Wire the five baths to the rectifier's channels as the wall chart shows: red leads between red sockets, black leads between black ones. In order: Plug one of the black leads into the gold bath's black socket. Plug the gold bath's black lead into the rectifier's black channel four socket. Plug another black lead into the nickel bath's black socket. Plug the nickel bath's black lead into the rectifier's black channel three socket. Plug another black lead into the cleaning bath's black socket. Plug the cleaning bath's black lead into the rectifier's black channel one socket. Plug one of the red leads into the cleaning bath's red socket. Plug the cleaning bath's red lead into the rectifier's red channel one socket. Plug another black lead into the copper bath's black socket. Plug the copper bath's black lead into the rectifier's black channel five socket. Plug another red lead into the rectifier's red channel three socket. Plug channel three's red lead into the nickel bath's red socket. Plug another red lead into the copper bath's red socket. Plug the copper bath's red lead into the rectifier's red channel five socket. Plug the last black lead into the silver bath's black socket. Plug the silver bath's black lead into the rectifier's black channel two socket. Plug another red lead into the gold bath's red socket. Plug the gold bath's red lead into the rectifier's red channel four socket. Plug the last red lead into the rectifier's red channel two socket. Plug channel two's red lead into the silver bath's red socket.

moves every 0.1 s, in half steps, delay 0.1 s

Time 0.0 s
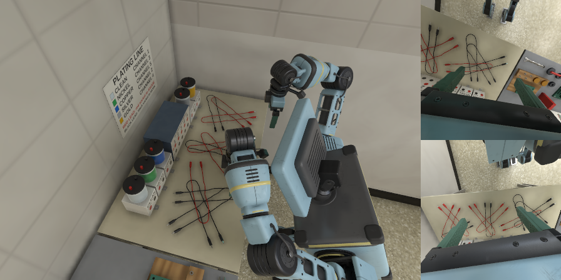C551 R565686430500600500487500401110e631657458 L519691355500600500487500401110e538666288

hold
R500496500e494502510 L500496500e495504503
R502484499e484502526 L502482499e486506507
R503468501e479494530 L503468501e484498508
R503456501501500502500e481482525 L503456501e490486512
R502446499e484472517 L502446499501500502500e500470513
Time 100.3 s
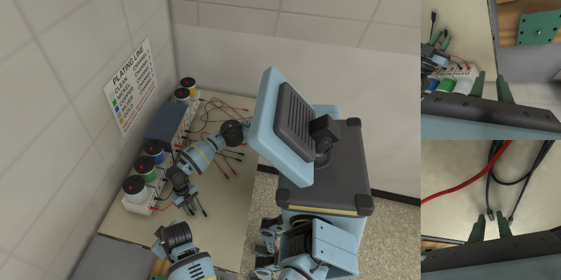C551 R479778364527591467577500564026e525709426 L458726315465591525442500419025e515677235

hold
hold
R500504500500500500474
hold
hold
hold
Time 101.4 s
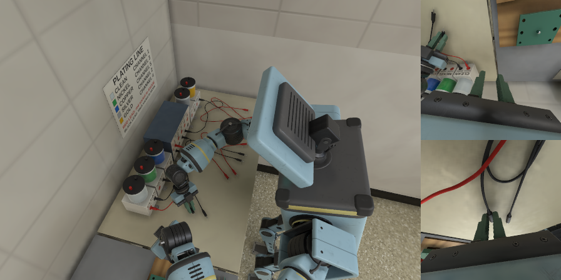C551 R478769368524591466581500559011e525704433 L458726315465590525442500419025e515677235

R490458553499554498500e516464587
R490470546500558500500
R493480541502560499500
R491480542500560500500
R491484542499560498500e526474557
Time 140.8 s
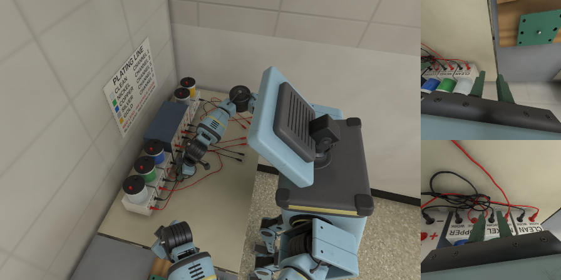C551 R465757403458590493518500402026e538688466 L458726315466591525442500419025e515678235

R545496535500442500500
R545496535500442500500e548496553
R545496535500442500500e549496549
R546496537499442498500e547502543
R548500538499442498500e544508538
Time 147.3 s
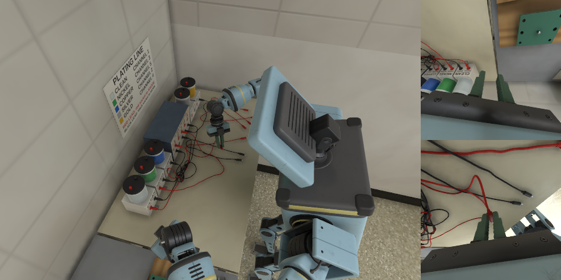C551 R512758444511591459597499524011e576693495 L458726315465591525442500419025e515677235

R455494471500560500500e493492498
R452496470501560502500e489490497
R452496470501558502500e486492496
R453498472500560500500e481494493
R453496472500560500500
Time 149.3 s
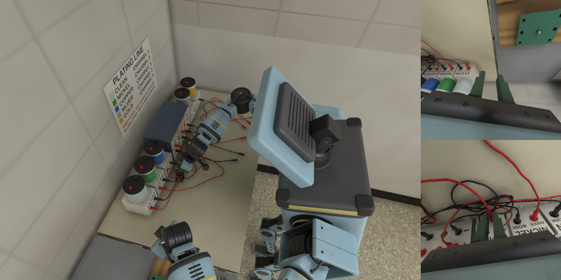C551 R461767414460591511474501403011e535696461 L458726315465591525442500419025e515677235

R491516496
R500504500
hold
hold
hold
R487498504
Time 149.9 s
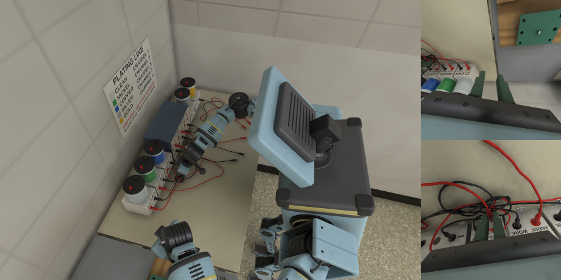C551 R460769413460591511474500403011e534697460 L458726315465591525442500419025e515677235

R471496508
R467498507
R471500506501502502500
R477500506
R483500505
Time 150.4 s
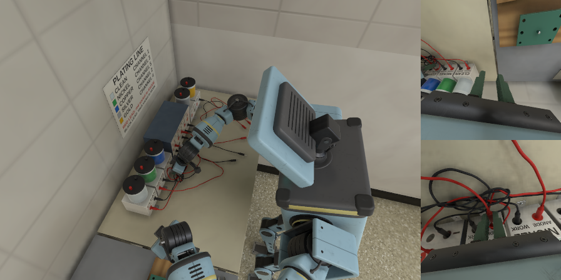C551 R453769415459591512473500404011e532698456 L458726315465591525442500419025e515677235

R487500504
R487500504
hold
R492502502
hold
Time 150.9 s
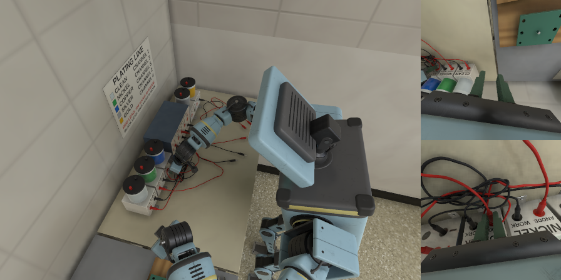C551 R451768416459590512473500404011e532698455 L458726315465591525442500419025e515677235

hold
R487502504
R479500506
R475500507
R473502508e493496490
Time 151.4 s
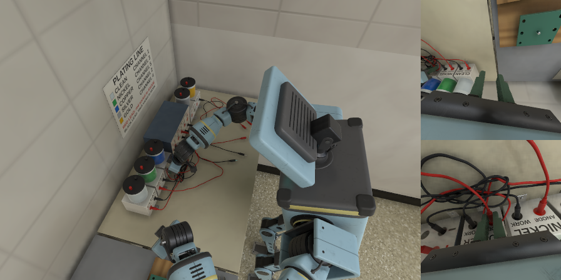C551 R449768416460591512473501404011e531699453 L459726315465590525442500419025e515677235

R479502506
hold
R491500505
R501500502
hold
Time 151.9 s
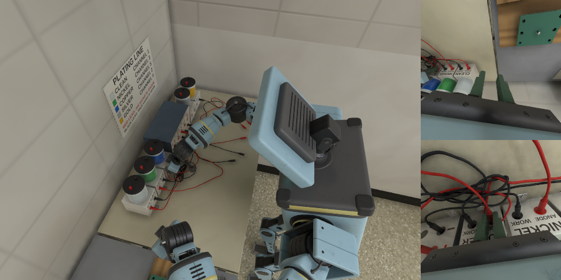C551 R449768416460591512473501404011e531698454 L458726315465591525442500419025e515678235

R500500500
R500500500
hold
R500500500500500500515
hold
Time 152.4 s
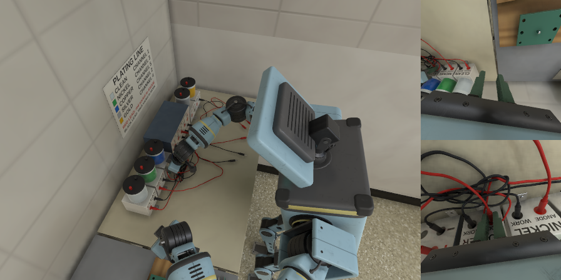C551 R449768416459591512473500404018e531698454 L458726315465591525442500419025e515677235

hold
hold
R502496501
R519480503
R538462508500496500500
R560456523500484500500
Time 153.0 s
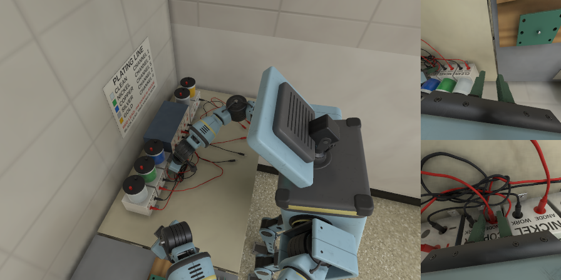C551 R453764417459590511474500403026e533695459 L458726315466591525442500419025e515678235

R574462535500470500500e557468586
R569472539500456500500e565472584
R557484534500446500500e564482572
R548492530499442498500
R543494527499442498500
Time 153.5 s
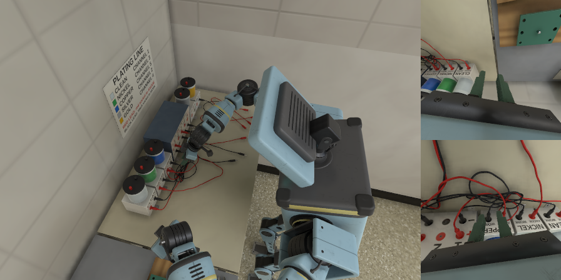C551 R470758426458591494515501401026e549690479 L458726315465591525442500419025e515677235

R541492526500442500500
R541494528500442500500
R542496530500442500500
R544498529500442500500
R544498529499442498500
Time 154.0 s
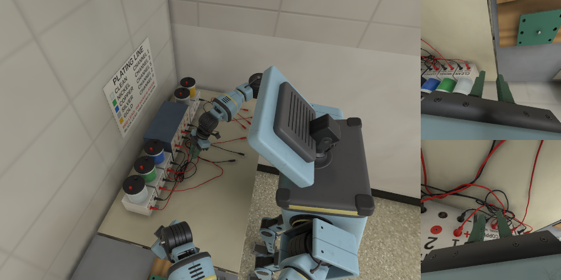C551 R481756433467590473564501423026e563690489 L458726315465591525442500419025e515677235

R544498529499442498500e535502519
R542500532500442500500e530502517
R542500532500440500500e527506513
R544500531500440500500e522508511
R545500533500442500500e519504507
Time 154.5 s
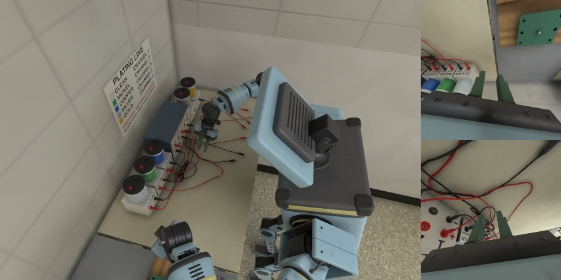C551 R493756442486591460594500467026e571692493 L458726315465590525442500419025e515677235

R547504533500442500500e514506506
R544502531500442500500e509502504
R544506531500442500500
R542502532500442500500
R545506533500442500500
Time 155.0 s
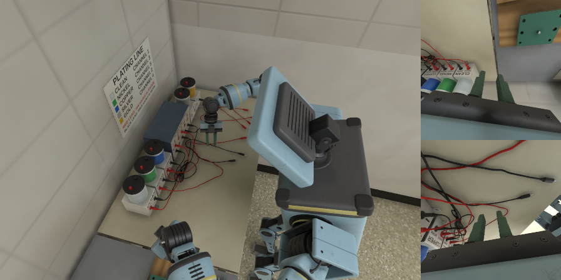C551 R505757450509591458598500520026e573693494 L458726315465590525442500419025e515677235

R544506531500442500500
R544506531500442500500e502496501
R542506532500442500500
R542506530500442500500
R541506528500442500500
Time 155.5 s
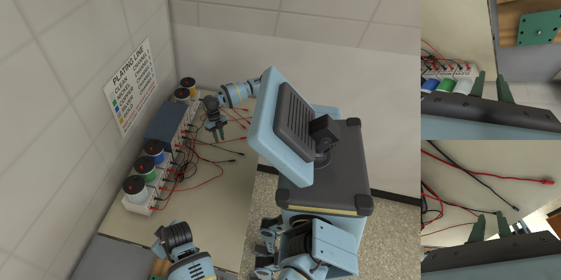C551 R516758458527590467577500564026e574693495 L458726315465591525442500419025e515677235

R539508529500442500500
R539508529500442500500e505494503
R539508527502442499500
R537508527502442501500
R537510527500442500500
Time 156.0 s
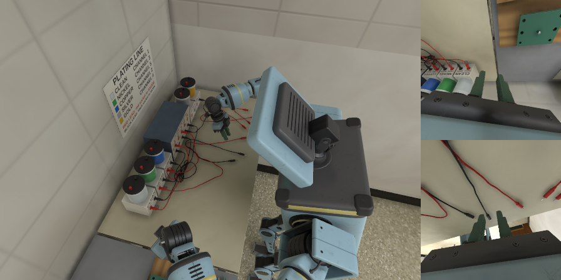C551 R526760466540591486533500595026e577693496 L458726315465591525442500419025e515678235

R541512528500442500500
R546514531500442500500
R553518535500448500500
R556528536500464500500e549498513
R553534535500482500500
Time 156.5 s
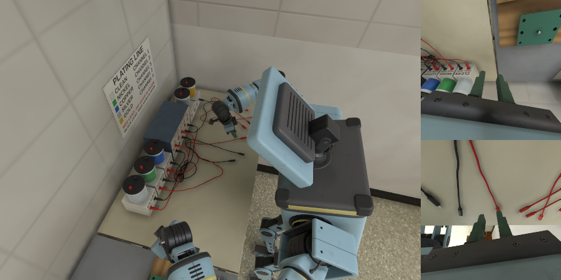C551 R539764474542591507482500598026e586693498 L458726315465591525442500419025e515678235

R533524522
R513512509
hold
hold
hold
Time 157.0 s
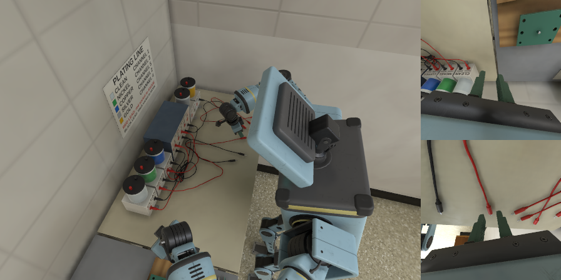C551 R545769478541591509478500597026e590694499 L458726315465591525442500419025e515678235

R508516500
R516534500500502500500
R523542502
R521540502
R513528503
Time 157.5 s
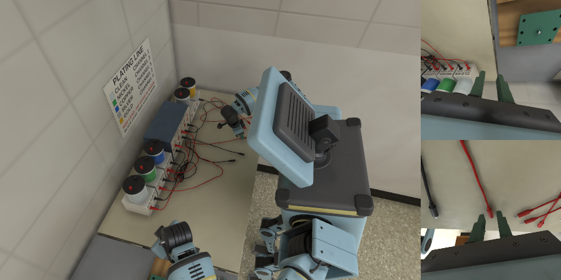C551 R549777478542591509479500598026e592696499 L458726315465591525442500419025e515678235

R504512501
hold
hold
hold
R500504500500500500474
hold
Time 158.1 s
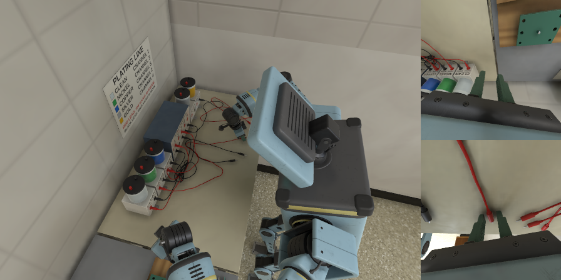C551 R550778478541591509479500598025e592697499 L458726315465591525442500419025e515678235

hold
hold
hold
hold
R497490503
R489462505
